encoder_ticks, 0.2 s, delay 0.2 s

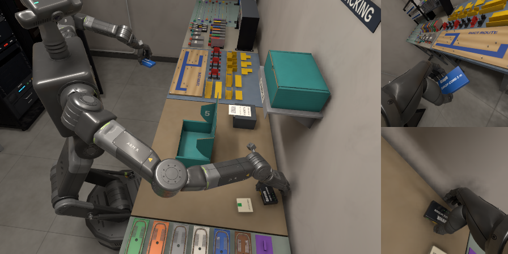R joints 56 55 -58 54 62 -45 18, 583 -542 898, 0 0 -100, 95 -31 0, 76, tips 15 1 124, 21 92 126, 4 93 126, -13 93 122, -27 94 107. L joints 104 90 -115 129 46 -69 77, 373 413 1003, 0 0 -100, -89 -47 0, 49, tips 14 -15 124, 21 -79 126, 3 -79 125, -12 -78 122, -27 -76 109. Torso joints 372. Base. Camera 82 -820 1733, 31 62 -72, 91 -42 2
2683,2671,1387,2661,2757,1533,2254,76,15,1,124,21,92,126,4,93,126,-13,93,122,-27,94,107,3229,3073,735,3512,2573,1264,2921,49,14,-15,124,21,-79,126,3,-79,125,-12,-78,122,-27,-76,109,372,0,0,2048

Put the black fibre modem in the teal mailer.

2659,2641,1389,2611,2760,1574,2232,76,15,1,124,21,92,125,4,93,126,-13,92,122,-27,93,107,3229,3073,735,3512,2573,1264,2921,34,15,-33,121,21,-69,124,3,-74,124,-12,-75,122,-27,-76,109,372,0,0,2048
